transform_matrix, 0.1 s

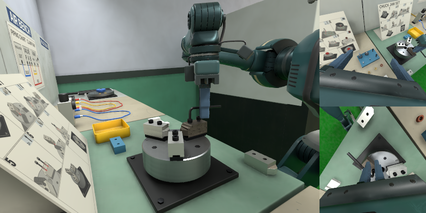R 441 -20 146, 1 1 -100, 35 94 1, 12. L 393 318 318, 76 -25 -60, -40 -91 -13, 110. Base. Camera 624 343 263, -19 -95 -24, -98 21 -6
right matrix: -0.937 0.351 0.006 0.441 0.351 0.937 0.006 -0.020 -0.003 0.007 -1.000 0.146; gripper: 0.012
left matrix: 0.513 -0.403 0.758 0.393 -0.343 -0.906 -0.249 0.318 0.787 -0.132 -0.603 0.318; gripper: 0.110
base: 0.000 0.000 0.000

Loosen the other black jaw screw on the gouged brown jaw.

right matrix: -0.923 0.384 -0.002 0.442 0.384 0.923 0.009 -0.054 0.005 0.007 -1.000 0.146
left matrix: 0.514 -0.403 0.758 0.393 -0.344 -0.906 -0.248 0.318 0.786 -0.133 -0.603 0.318
